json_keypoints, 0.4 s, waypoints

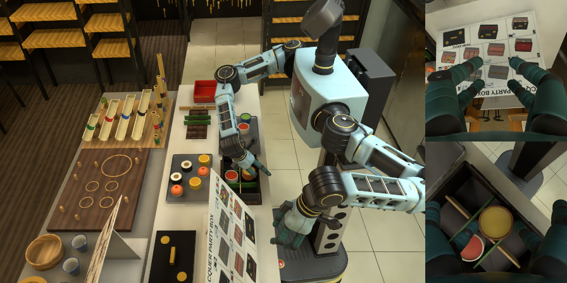R 286 27 885, -38 -28 -88, -60 80 0, 112, tips 18 -79 124, 19 80 124, -19 32 131, -19 -33 132. L 298 481 1120, 32 -12 -94, 35 94 0, 34, tips 19 25 131, 19 -25 131, -19 -25 131, -19 25 131. Base. Camera 490 948 1898, -5 -73 -68, -99 11 -5
{"right": {"points": [331.1, 60.3, 991.2, 325.0, -25.8, 885.1, 246.2, 79.6, 885.7], "thumb": [18.1, -79.5, 124.4], "index": [18.6, 80.2, 124.4], "middle": [-18.6, 32.1, 131.5], "ring": [-18.6, -33.0, 131.5]}, "left": {"points": [259.5, 495.4, 1232.9, 307.5, 506.1, 1120.2, 289.0, 455.8, 1120.3], "thumb": [18.6, 24.7, 131.0], "index": [18.6, -25.0, 131.1], "middle": [-18.6, -25.0, 131.1], "ring": [-18.6, 25.0, 131.1]}, "base": [0.0, 0.0, 0.000]}

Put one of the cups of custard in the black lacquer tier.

{"right": {"points": [331.3, 60.0, 970.3, 325.3, -26.0, 864.0, 246.3, 79.4, 864.8], "middle": [-18.6, 26.6, 130.6], "ring": [-18.6, -27.5, 130.7]}, "left": {"points": [259.5, 495.3, 1232.9, 307.5, 506.2, 1120.2, 288.9, 455.7, 1120.2], "thumb": [18.6, 24.6, 130.8], "index": [18.6, -24.9, 131.2], "middle": [-18.6, -24.9, 131.2], "ring": [-18.6, 24.9, 131.2]}, "base": [-0.2, 0.0, 0.000]}
